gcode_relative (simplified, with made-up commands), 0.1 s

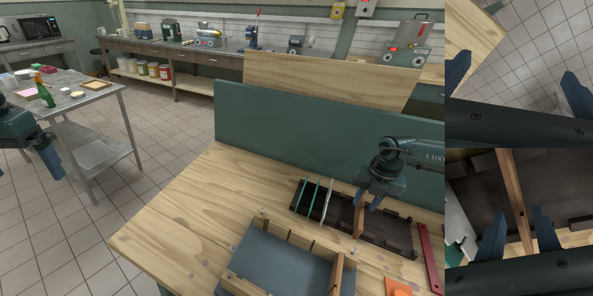R 546 -429 74, 0 0 -100, -50 -86 0, 32. L 421 371 316, 1 0 -100, 0 100 0, 110. Base. Head 0 36. Camera 117 0 594, 81 0 -59, 0 -100 0

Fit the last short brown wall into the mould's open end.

T1 G91 G1 X0.4 Y-0.2 Z-6.2
